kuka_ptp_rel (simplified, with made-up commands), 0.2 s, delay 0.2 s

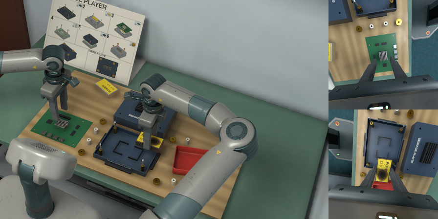R joints 113 24 -105 102 -71 81 -19, 574 -74 903, 0 0 -100, 100 4 0, 49. L joints 103 52 -92 111 -80 95 -29, 554 283 894, 0 0 -100, -100 -2 0, 50. Torso joints 542. Base. Camera -455 -482 2214, 65 23 -72, 40 -91 7

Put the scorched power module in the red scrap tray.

R: PTP_REL {A1 -0.40, A2 4.42, A3 -1.09, A4 -0.30, A5 -1.19, A6 0.40, A7 -5.37}
R: GRIP(38.8)
